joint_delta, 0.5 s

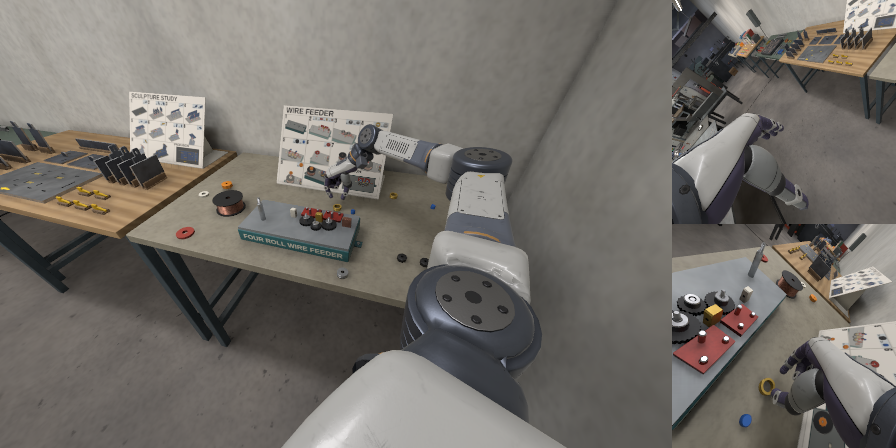R joints 85 85 -91 64 121 -59 -53, 503 -640 57, 0 0 -100, 93 38 0, 14, tips 15 27 124, 16 68 126, 6 44 74, -10 40 66, -21 39 59. L joints 154 39 -110 52 108 -100 11, 515 367 574, 0 0 -100, -100 0 0, 96, tips 15 12 123, 21 -106 124, 4 -106 125, -13 -107 122, -28 -104 102. Torso joints 636. Base. Head -55 40. Camera 99 -69 508, 45 -63 -64, -81 -58 0

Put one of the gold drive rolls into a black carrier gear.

R462496489496534538471511t500493500i500507500m500500500r500500500l500500500 B500500500 E500500
